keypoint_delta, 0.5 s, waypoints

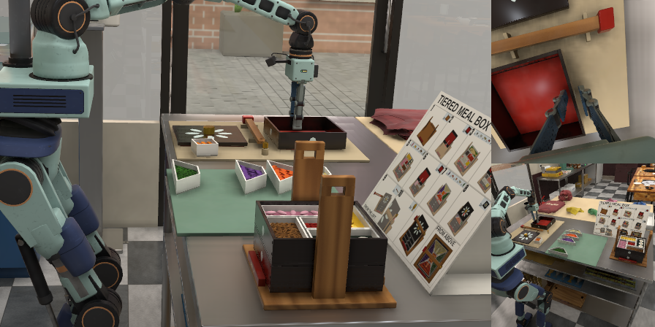R 170 532 2277, 0 100 0, -19 0 98, 28. Base. Camera 578, 1 28 96, 100 -5 0

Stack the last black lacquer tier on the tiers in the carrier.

R500500500495500528505501473 B500500500
